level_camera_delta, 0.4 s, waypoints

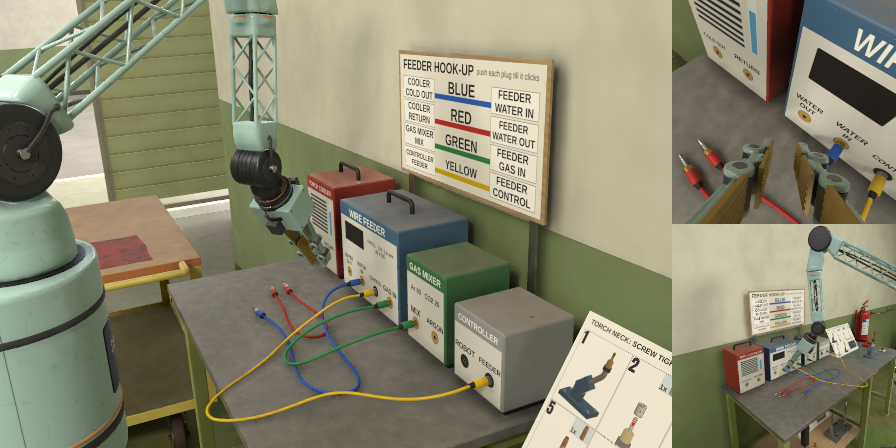R -80 594 1574, 33 82 47, 83 -2 -55, 28. Camera 726, -2 31 95, 100 5 0

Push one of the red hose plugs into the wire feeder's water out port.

R457507526501444501500
